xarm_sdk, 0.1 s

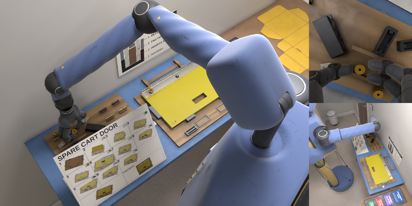R 809 -22 20, -1 -1 -100, -10 99 -1, 29, tips 0 -26 159, 15 24 160, -15 25 161. Base. Camera 17 407 1402, 35 -46 -81, -79 -62 1
arm.set_servo_cartesian([809.2, -21.5, 19.7, -179.4, -0.4, -174.2])
arm.set_gripper_position(160)
arm.move_thumb(0.0, -26.5, 158.7)
arm.move_index(15.2, 24.2, 159.7)
arm.move_middle(-15.2, 25.2, 160.7)
base.move(0.0, 0.0, 0.0)

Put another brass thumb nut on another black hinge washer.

arm.set_servo_cartesian([809.0, -21.0, 9.5, -179.4, -0.3, -174.2])
arm.move_thumb(0.0, -26.7, 158.8)
arm.move_index(15.2, 23.5, 159.6)
arm.move_middle(-15.2, 25.3, 160.8)
